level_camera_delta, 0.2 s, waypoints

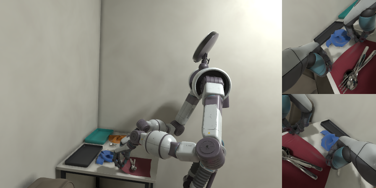R -73 669 1377, 0 100 0, -100 0 -3, 0, tips 21 52 152, 30 69 154, 6 68 153. L -91 655 1190, 0 100 0, 94 0 -35, 0, tips 22 -52 150, 29 -69 153, 6 -68 152. Base. Camera 704, 1 14 99, 100 -6 0

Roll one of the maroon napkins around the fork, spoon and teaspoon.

R505492500500500500500t502513495i500489496m500499499 L500500500t501493497i500508497m500500499 B500500500
